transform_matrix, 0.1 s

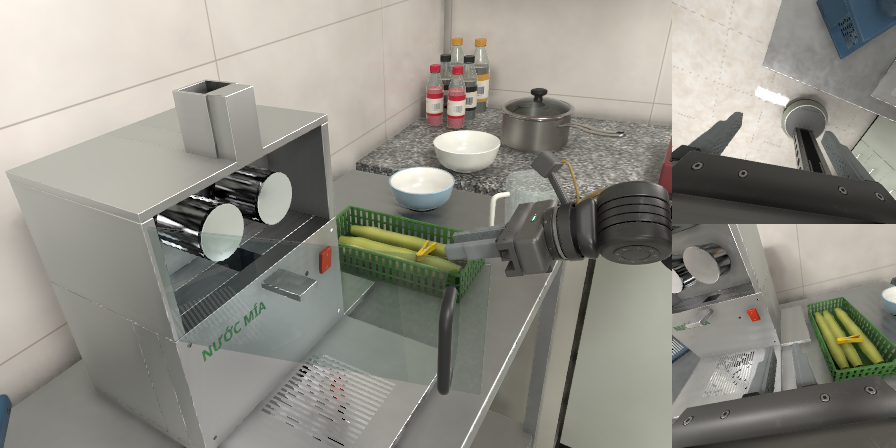R 463 -407 165, 93 -9 -36, -9 -100 -1, 23. L 453 358 432, 0 0 -100, 0 -100 0, 110. Camera 333 199 548, 40 -78 -49, -90 -42 -7
right matrix: 0.362 -0.095 0.927 0.463 -0.043 -0.995 -0.085 -0.407 0.931 -0.009 -0.365 0.165; gripper: 0.023
left matrix: 1.000 0.001 -0.001 0.453 0.001 -1.000 0.000 0.358 -0.001 0.000 -1.000 0.432; gripper: 0.110

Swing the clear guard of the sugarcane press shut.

right matrix: 0.288 -0.086 0.954 0.441 -0.027 -0.996 -0.081 -0.358 0.957 -0.002 -0.289 0.181
